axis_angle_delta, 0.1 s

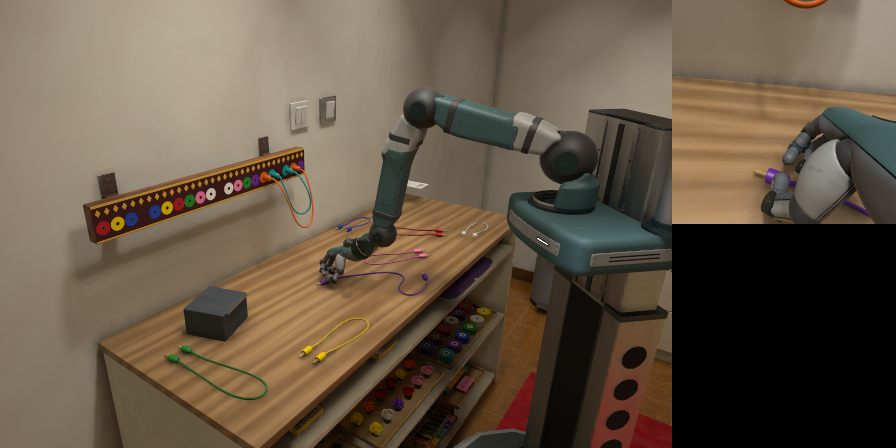R 555 -321 816, 50 16 -85, 32 -95 1, 5, tips 18 32 104, 18 62 105, 6 43 73. Base. Camera 710 968 1506, -13 -92 -37, -99 15 0

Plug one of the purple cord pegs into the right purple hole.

position: 0.4 0.1 -1.1; rotation: 0.12 0.08 0.99 0.3; gripper: 1.0; thumb: 0.0 -0.4 0.2; index: -0.1 0.4 0.3; middle: 0.0 0.0 0.2
base: 0.0 0.0 0.0
